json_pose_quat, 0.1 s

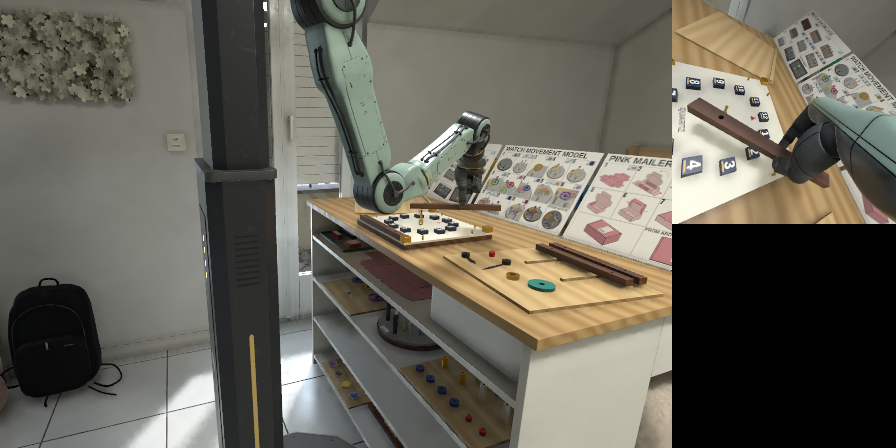R 597 186 119, 0 -1 -100, 69 72 0, 6, tips 19 38 148, 21 74 150, 8 54 75, -13 51 67. Base. Camera -231 -804 371, 37 90 -25, 93 -38 0
{"arm": {"position": [0.597, 0.186, 0.119], "rotation": [0.004, 0.372, 0.928, -0.004], "gripper": 0.006, "thumb": [0.019, 0.038, 0.148], "index": [0.021, 0.074, 0.150], "middle": [0.008, 0.054, 0.075], "ring": [-0.013, 0.051, 0.067]}, "base": [0.000, 0.000, 0.000]}

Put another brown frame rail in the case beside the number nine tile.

{"arm": {"position": [0.588, 0.247, 0.119], "rotation": [0.000, 0.294, 0.956, -0.002], "gripper": 0.000, "thumb": [0.022, 0.055, 0.142], "index": [0.024, 0.056, 0.144]}, "base": [0.000, 0.000, 0.001]}
